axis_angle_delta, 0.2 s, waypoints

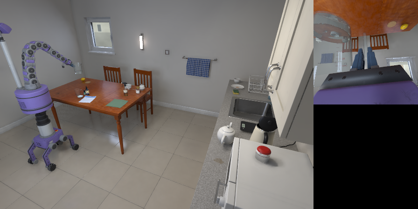R 619 -101 437, 71 -12 -69, 9 99 -9, 14. Base. Camera -1308 -2134 1078, 83 32 -45, 36 -93 -2

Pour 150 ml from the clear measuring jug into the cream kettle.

position: 0.0 -0.1 0.1; rotation: -1.00 0.10 -0.01 0.6; gripper: 0.0
base: -0.1 -2.4 -0.3
